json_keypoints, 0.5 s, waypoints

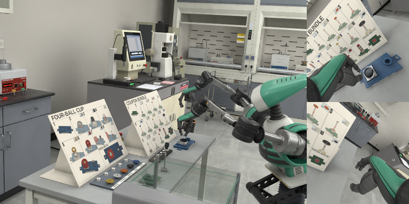R 498 -412 172, 1 0 -100, 81 -59 1, 51, tips 15 14 125, 24 79 126, 7 80 126, -10 40 66, -21 39 60. L 567 -127 81, 1 0 -100, -87 50 0, 0, tips 15 -36 125, 16 -59 126, 7 -44 65, -10 -43 57, -22 -41 52. Base. Camera 969 1602 612, -13 -97 -20, -99 11 7
{"right": {"points": [496.3, -412.7, 292.1, 469.4, -391.6, 171.8, 526.3, -433.4, 172.4], "thumb": [15.4, 13.7, 124.5], "index": [23.5, 79.0, 125.7], "middle": [6.5, 79.6, 125.5], "ring": [-9.6, 39.9, 66.1], "little": [-21.2, 39.4, 59.5]}, "left": {"points": [565.7, -127.3, 201.4, 557.7, -121.9, 81.4, 575.4, -132.1, 81.5], "thumb": [15.0, -36.3, 124.6], "index": [15.7, -59.3, 125.6], "middle": [6.6, -44.0, 65.0], "ring": [-9.7, -42.6, 57.2], "little": [-21.7, -40.7, 52.3]}, "base": [0.0, 0.0, 0.000]}

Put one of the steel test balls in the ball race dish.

{"right": {"points": [496.3, -412.7, 292.1, 469.5, -391.6, 171.8, 526.2, -433.3, 172.4], "thumb": [15.5, 13.5, 124.5], "index": [23.5, 78.8, 125.7], "middle": [6.5, 80.0, 125.5], "ring": [-9.7, 40.2, 65.3], "little": [-21.0, 39.4, 59.5]}, "left": {"points": [565.4, -148.0, 189.0, 558.2, -141.5, 69.0, 575.5, -151.4, 69.1], "thumb": [15.9, -44.1, 122.5], "index": [16.9, -51.7, 123.4], "middle": [6.5, -43.9, 65.7], "ring": [-9.8, -42.8, 57.1], "little": [-21.2, -40.3, 52.9]}, "base": [0.0, -0.1, 0.000]}
